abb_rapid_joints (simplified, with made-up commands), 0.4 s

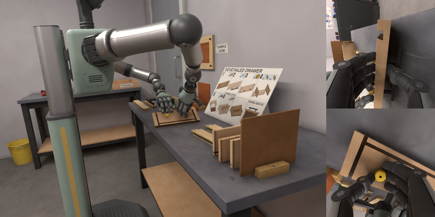R joints 99 54 -115 118 -43 9 -49, 474 -123 862, 5 52 -85, -92 -31 -24, 17, tips 0 -18 145, 23 12 146, 0 17 147, -23 12 146. L joints 66 43 -92 113 -32 14 52, 396 -63 856, -18 -85 -50, 10 49 -87, 12, tips 0 16 144, 23 -14 146, 0 -14 146, -23 -14 146. Torso joints 679. Base. Camera -29 -1110 1141, 35 91 -22, 92 -38 -7
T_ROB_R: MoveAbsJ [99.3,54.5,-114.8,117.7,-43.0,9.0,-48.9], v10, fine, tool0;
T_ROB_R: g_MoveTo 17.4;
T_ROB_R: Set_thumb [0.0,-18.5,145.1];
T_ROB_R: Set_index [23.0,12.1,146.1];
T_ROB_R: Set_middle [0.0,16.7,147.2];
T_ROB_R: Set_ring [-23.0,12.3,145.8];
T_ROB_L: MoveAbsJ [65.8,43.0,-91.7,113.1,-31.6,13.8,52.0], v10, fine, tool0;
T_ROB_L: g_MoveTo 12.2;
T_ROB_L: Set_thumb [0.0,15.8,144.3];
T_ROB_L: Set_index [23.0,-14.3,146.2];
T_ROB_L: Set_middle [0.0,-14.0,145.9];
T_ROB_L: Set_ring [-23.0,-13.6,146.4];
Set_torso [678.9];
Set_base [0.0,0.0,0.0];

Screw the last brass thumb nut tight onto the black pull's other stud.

T_ROB_R: MoveAbsJ [93.9,56.9,-109.7,116.4,-43.3,10.8,2.3], v60, fine, tool0;
T_ROB_R: g_MoveTo 2.0;
T_ROB_R: Set_thumb [0.0,-13.9,144.1];
T_ROB_R: Set_index [23.0,12.7,145.7];
T_ROB_R: Set_middle [0.0,10.0,145.3];
T_ROB_R: Set_ring [-23.0,11.4,145.8];
T_ROB_L: MoveAbsJ [65.8,42.9,-91.8,112.9,-31.5,13.9,51.9], v10, fine, tool0;
T_ROB_L: g_MoveTo 0.0;
T_ROB_L: Set_thumb [0.0,-6.3,133.2];
T_ROB_L: Set_index [23.0,-1.4,141.3];
T_ROB_L: Set_middle [0.0,-2.7,141.8];
T_ROB_L: Set_ring [-23.0,-1.0,141.5];
Set_torso [680.7];
Set_base [0.0,-0.1,0.0];
